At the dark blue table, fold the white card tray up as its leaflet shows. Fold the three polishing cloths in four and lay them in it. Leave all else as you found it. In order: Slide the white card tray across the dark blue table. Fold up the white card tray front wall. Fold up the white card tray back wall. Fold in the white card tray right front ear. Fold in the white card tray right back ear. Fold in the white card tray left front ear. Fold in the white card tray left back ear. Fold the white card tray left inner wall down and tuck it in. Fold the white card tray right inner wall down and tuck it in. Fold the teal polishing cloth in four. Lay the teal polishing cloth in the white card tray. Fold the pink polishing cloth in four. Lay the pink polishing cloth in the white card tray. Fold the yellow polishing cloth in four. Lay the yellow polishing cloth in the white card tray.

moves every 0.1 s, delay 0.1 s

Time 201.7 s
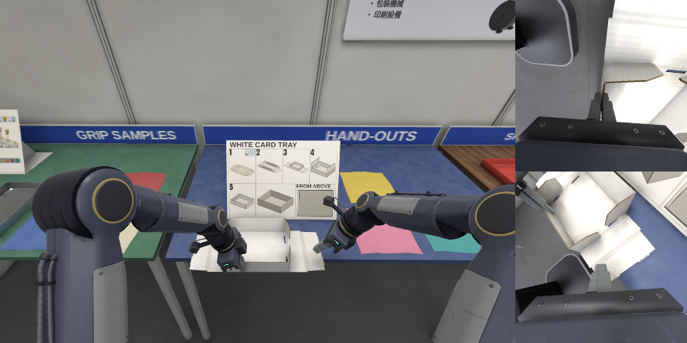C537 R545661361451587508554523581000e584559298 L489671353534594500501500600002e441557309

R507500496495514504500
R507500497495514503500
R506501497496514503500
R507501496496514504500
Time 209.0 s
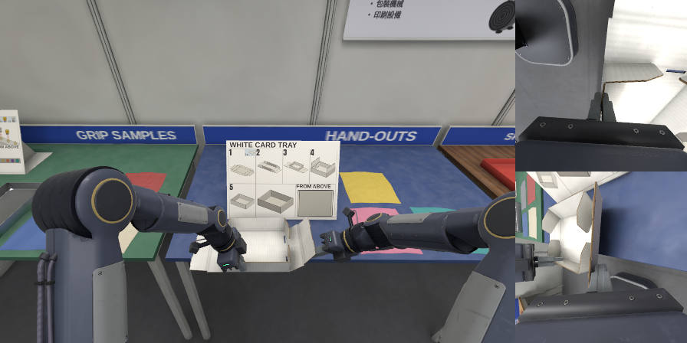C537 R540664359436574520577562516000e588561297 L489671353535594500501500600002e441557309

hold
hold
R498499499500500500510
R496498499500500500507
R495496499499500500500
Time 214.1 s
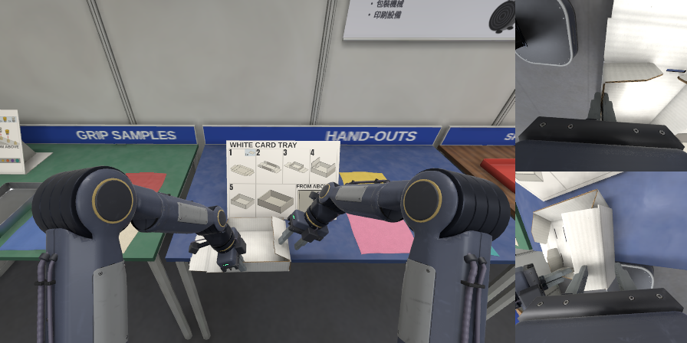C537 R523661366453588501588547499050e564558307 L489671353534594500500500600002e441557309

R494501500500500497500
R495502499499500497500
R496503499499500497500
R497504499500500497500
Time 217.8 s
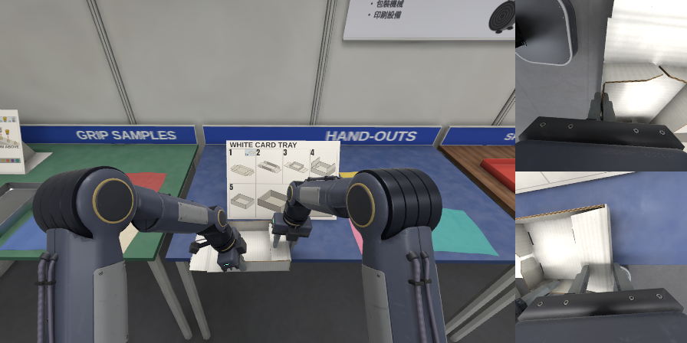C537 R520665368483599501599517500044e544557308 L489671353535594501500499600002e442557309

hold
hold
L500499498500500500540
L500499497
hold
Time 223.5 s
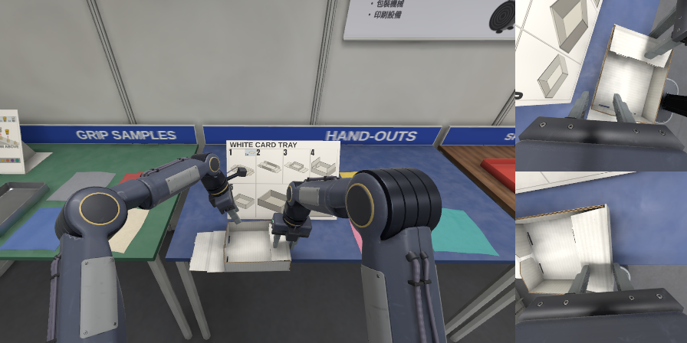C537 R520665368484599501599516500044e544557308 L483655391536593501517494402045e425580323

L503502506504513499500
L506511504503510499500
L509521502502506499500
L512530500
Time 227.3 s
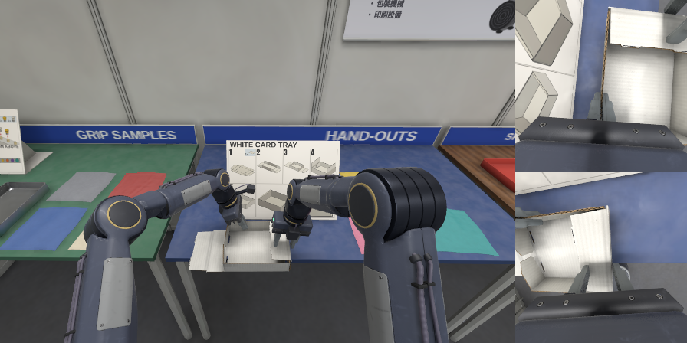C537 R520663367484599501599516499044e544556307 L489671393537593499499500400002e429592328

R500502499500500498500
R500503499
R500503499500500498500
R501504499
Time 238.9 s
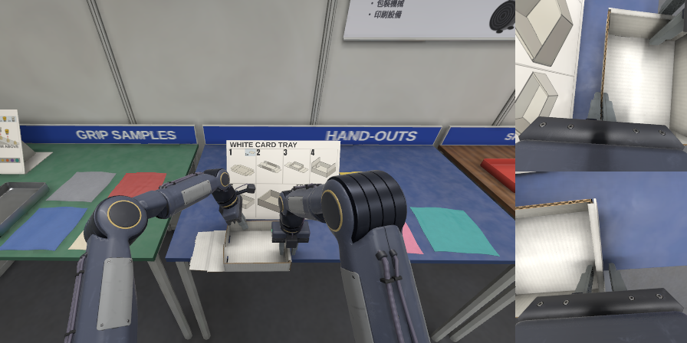C537 R524673367500600500600500500028e536561310 L489671393537593499500499400002e430592328

R499480499
R500478499500501500500
R500478500
R500481504500500500497
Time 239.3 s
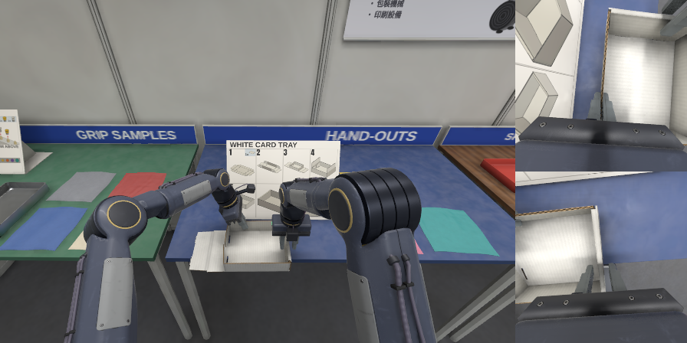C537 R524664367500600500600500499028e537557307 L489671393537593499500499400002e429592328

R500485508500500500496
R501489510
R500492510
R500496505
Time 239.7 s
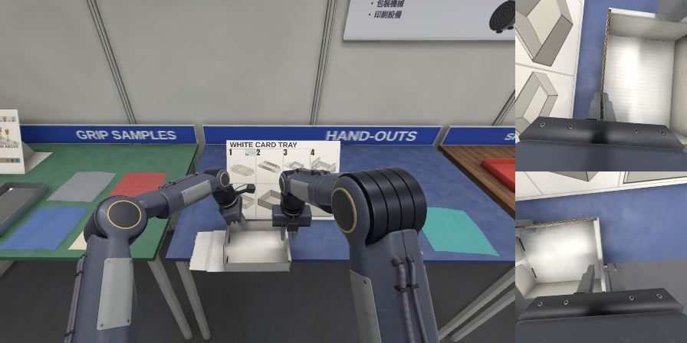C537 R524658371500600500600500499024e538556306 L489671393537593499500499400002e429592328

R500498501
hold
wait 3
R496501502500500499486
R492502505500500499476
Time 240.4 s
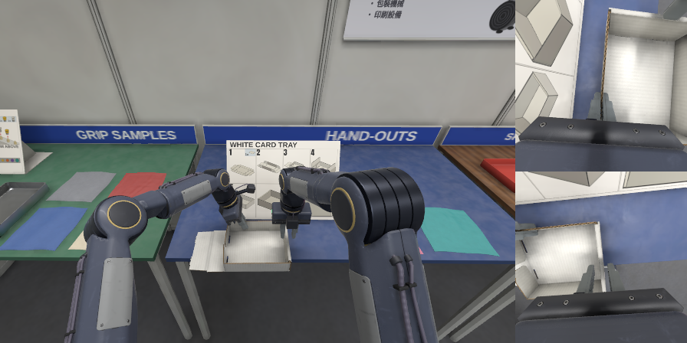C537 R524658372500600500600500499024e538557306 L489671393537593499500499400002e429592328

R495504504
R500505501
R502505499
R501505498
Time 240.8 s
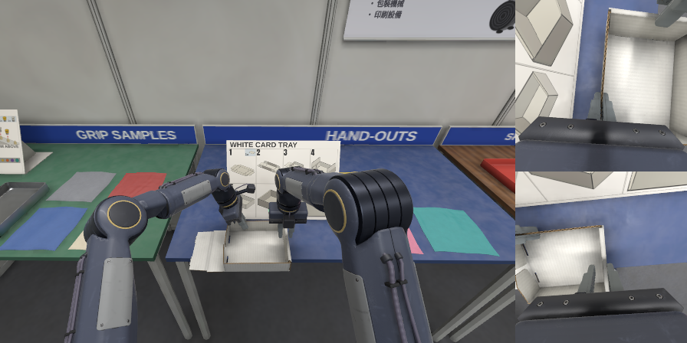C537 R522659374501600500600499499014e536559308 L489671393537593499500499400002e430592328

R501504499
R500502499
hold
hold
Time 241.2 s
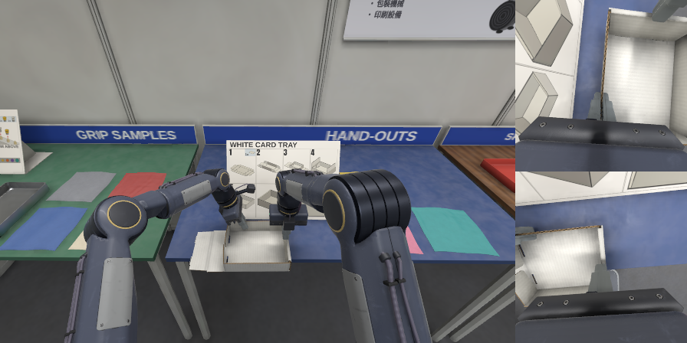C537 R523661374501600500600499499000e536559309 L489671393537593499500499400002e429592328

hold
R501500499
R501502499
R500505499
R500506499
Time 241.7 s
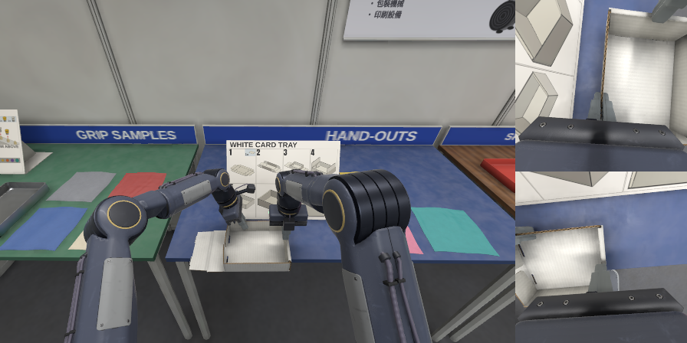C537 R523662373501600500600499499000e536560309 L489671393537593499500499400002e429592328

R500506499
R501507499
hold
hold
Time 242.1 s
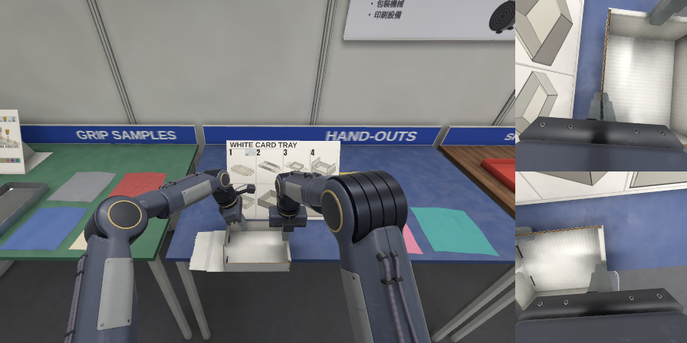C537 R522663374501600500600500499000e536560310 L489671393537593499500499400002e430592329

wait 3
R501505498
hold
hold
R501496498499498500500
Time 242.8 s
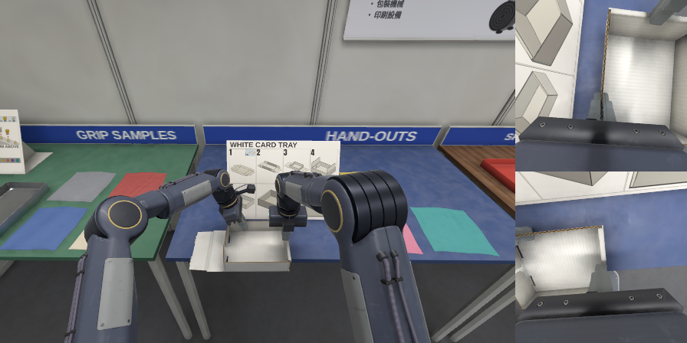C537 R522663374501600500600499499000e536560310 L489671393537593499500499400002e430592329

R501487498499495501500
R500482497500493501500
R500483496501492501510
R499490495502491502507
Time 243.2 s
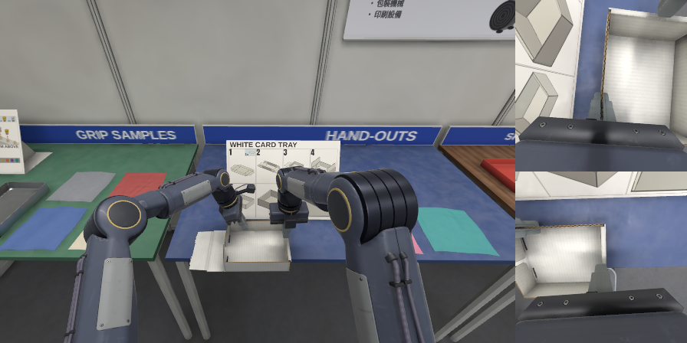C537 R522658373500600500600500506000e537558308 L489671393537593499500499400002e429592328

R499496494502489502509
R499499494502488502500
R499499493503487502512
R498499493503486503500
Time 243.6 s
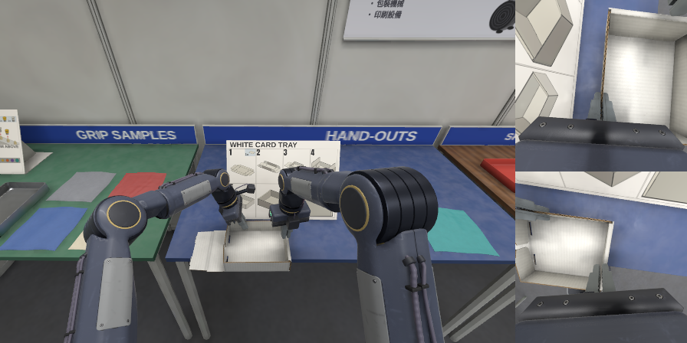C537 R522657371497600503597503523004e541555306 L489671393537593499500499400002e429592328

R498499492503485503512
R498499492503485503500
R498499492503485502504
R498499491503484503500
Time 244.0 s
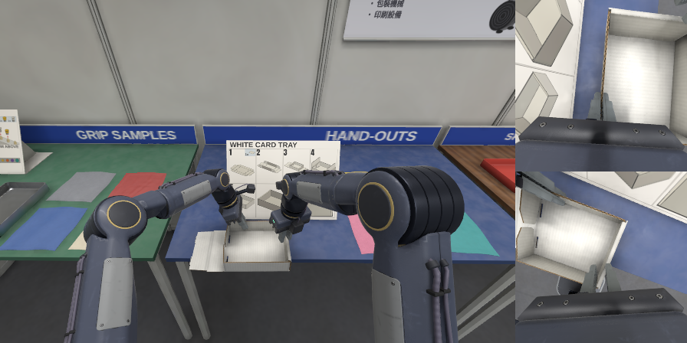C537 R521656368491599506590505544020e545553303 L489671393537593499500499400002e429592328

R498499490503483503504
R498498491503483503500
R498498491503483503505
R498499491504483503500
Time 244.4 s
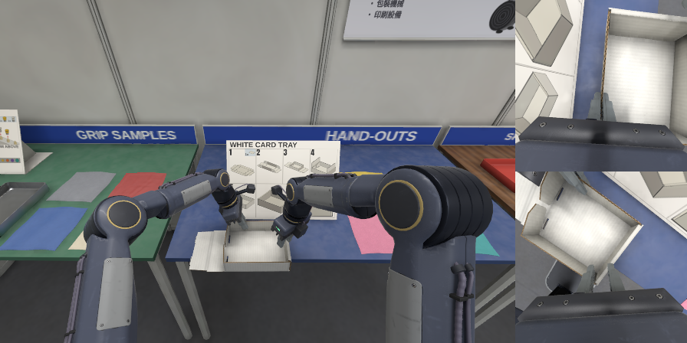C537 R520656364486599507575506566029e551551301 L489671393537593499500499400002e429592328

R497499490504483503504
R497499490503482503500
R497498490503482503505
R498499491503483503500
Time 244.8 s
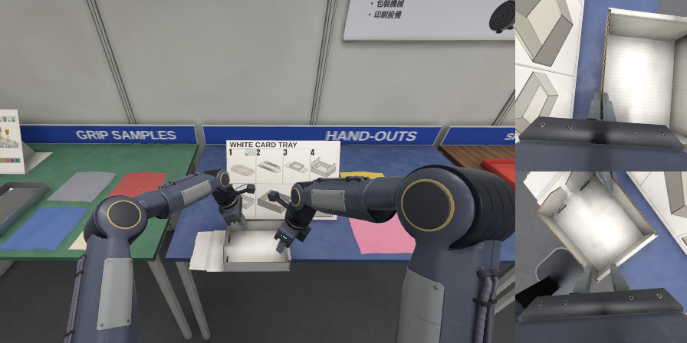C537 R519656361479597508555505583038e557551300 L489671393537593499500499400002e429592328

R498499491503484503504
R498498490503484503500
R498499490503484503503
R497500491503484503500
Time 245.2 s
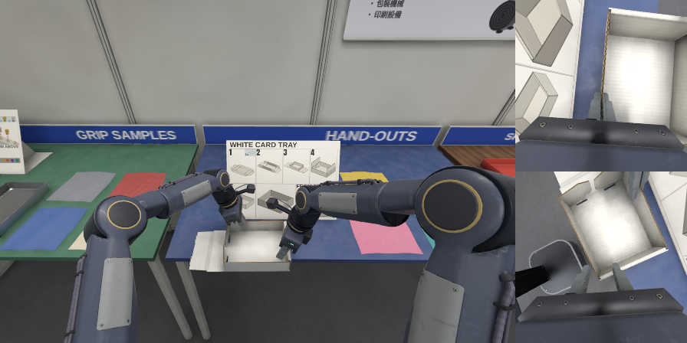C537 R518655357473596506533503594045e563551299 L489671393537593499500499400002e429592328

R497501492503485503500
R496503492502486503500
R494506492501487503500
R492511493500489502500
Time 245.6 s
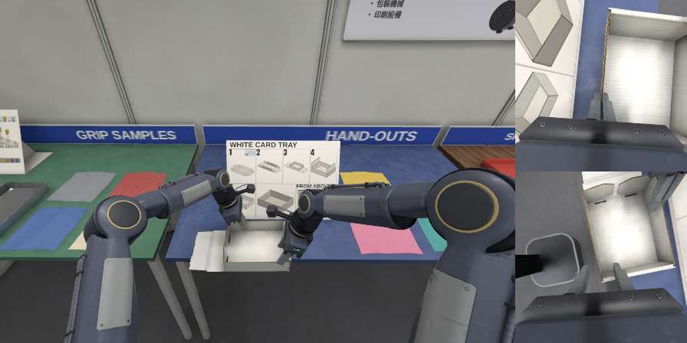C537 R516657354468595503511500599045e567552299 L489671393537593499500499400002e429592328

R492516495500492502500
R491520497500496501500
R491524498
R490525498
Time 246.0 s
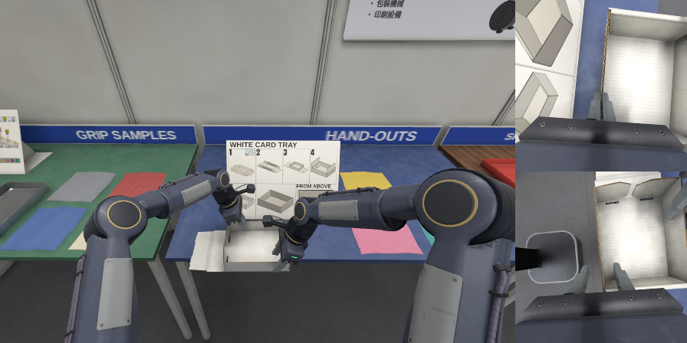C537 R512664352466594500501500600045e567556304 L489671393537593499500499400002e429592328

R492521499
R495512499
hold
hold
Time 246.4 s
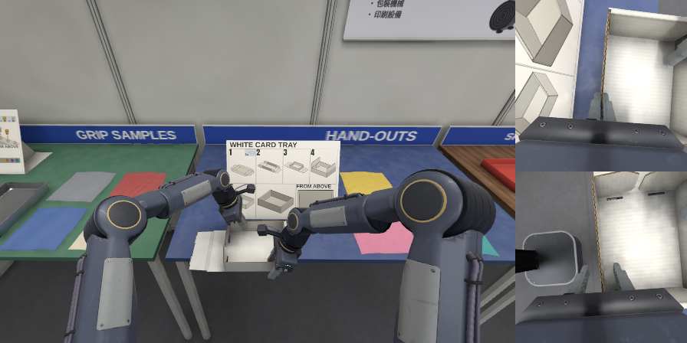C537 R509672352466594500501501600045e565561309 L489671393537593499500499400002e429592328

hold
R500499499500500500475 L500499499500500500533
hold
hold
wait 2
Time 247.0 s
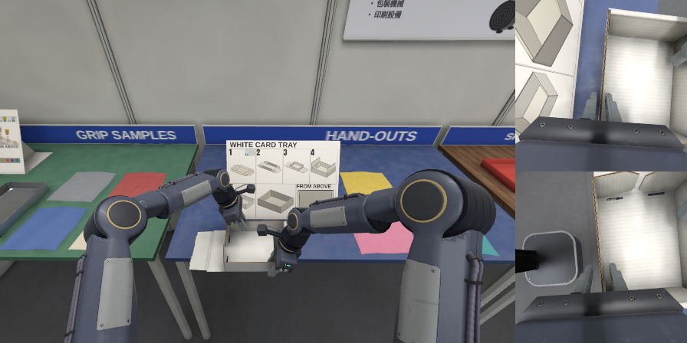C537 R509672352466594500501501600024e565561309 L489671393537593499500499400022e429592328

hold
hold
hold
R500499499500500500480
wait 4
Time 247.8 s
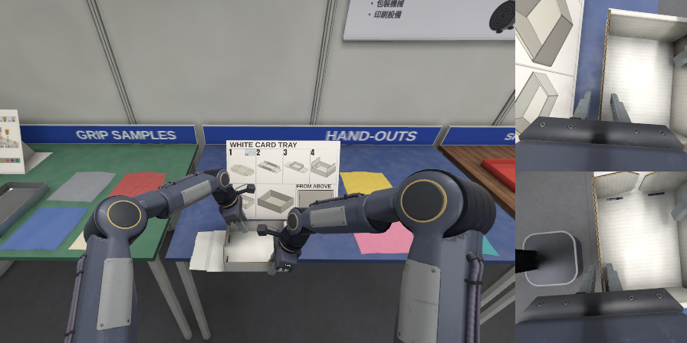C537 R509672352466594500501501600013e565561309 L489671393537593499500499400035e429592328

R500500499
L500494499
L500485499
L500477499
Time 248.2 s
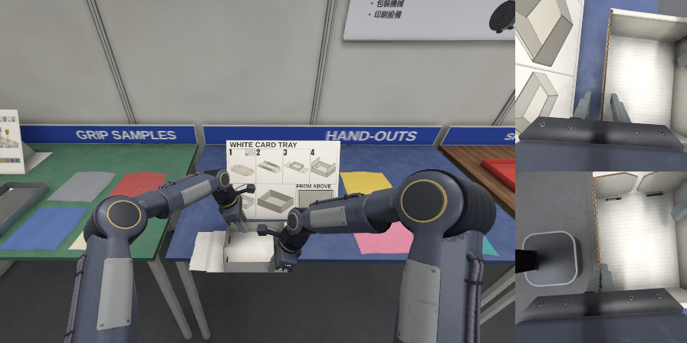C537 R509672352466594500501501600002e565561309 L489670393537593499500499400035e429591328

L500472499
L499473498500499500500
L497477497499497500500
L494484495498493499496
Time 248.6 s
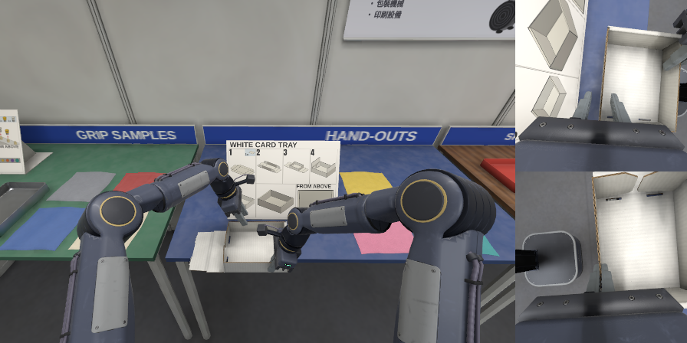C537 R509672352466594500501501600002e565561309 L489659393537593500500499400035e429586326

L490492493497490498500
L487498491496488498494
L486498491496487498500
L485498490495486498497
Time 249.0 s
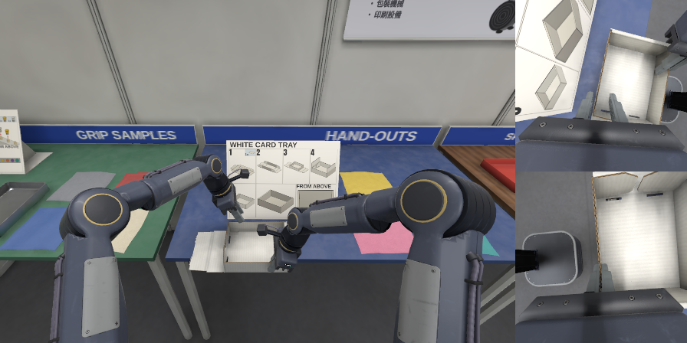C537 R509672352466594500501501600002e565561309 L485655390539592501514495401029e425581323

L484498490495485498500
L485498489495485498497
L484498489495484498500
L483498489495483498497
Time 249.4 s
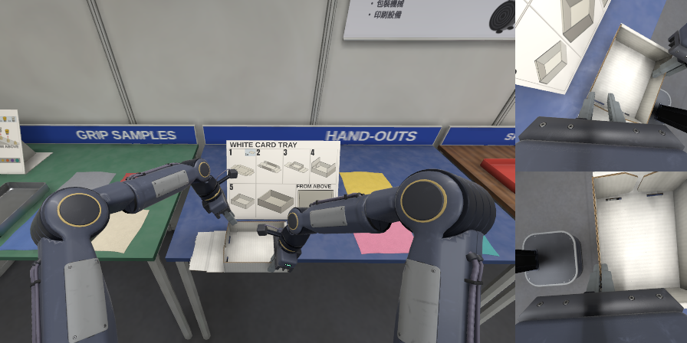C537 R509672352466594500501501600002e565561309 L479655386541591503535487407023e419577318

L482498489495483498500
L483498489495484498496
L482498489495483498500
L483498489495483497497
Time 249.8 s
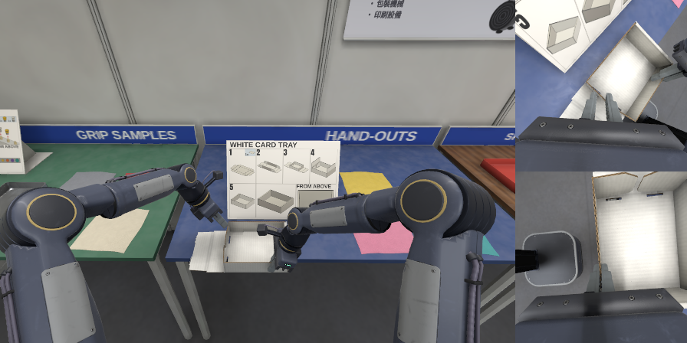C537 R509672352466594500501501600002e565561310 L471654382543590507556480420016e414572312

L482498488494483497500
L482498488494484498497
L482499488495484498500
L482502486496484496500
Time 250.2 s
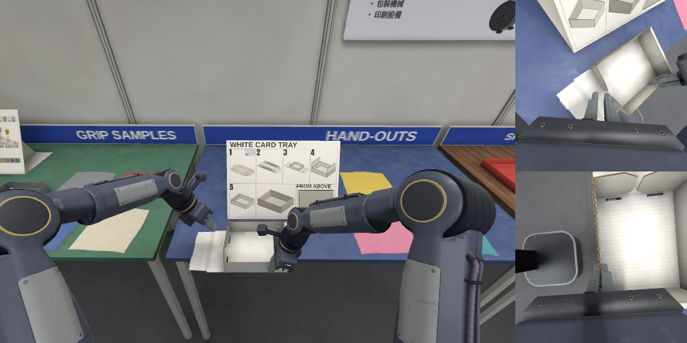C537 R509672352466594500501501600002e565561310 L463654377544589511573471439010e410567306

L478507481496484494500
L476511477497485493497
L477512476498486493500
L478512476498486493495
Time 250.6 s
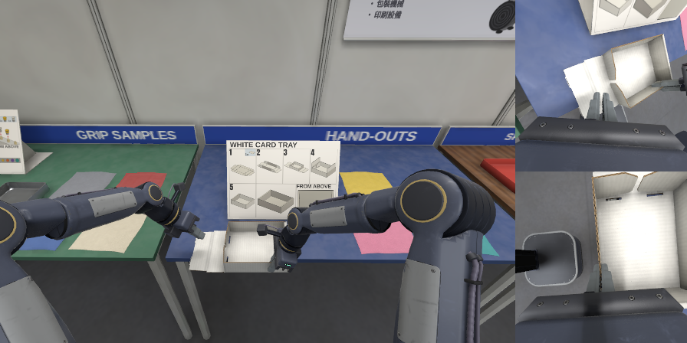C537 R509672352466594500501501600002e565561310 L454657370548586517583462459005e404564298

L477512477497487493500
L480513480498489493500
L484516485498491494500
L490522491499495494500e480521498
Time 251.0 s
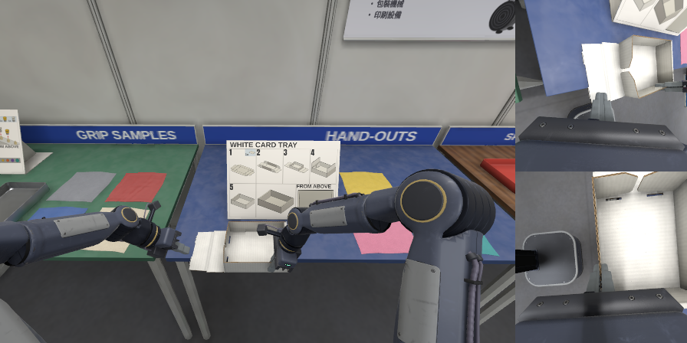C537 R509672352466594500501501600002e565561310 L444663361553582524585452477000e395565289

L497528498499499494500e479530507
L500530502500501494500
L501528503500502495500
L501526502500502495500
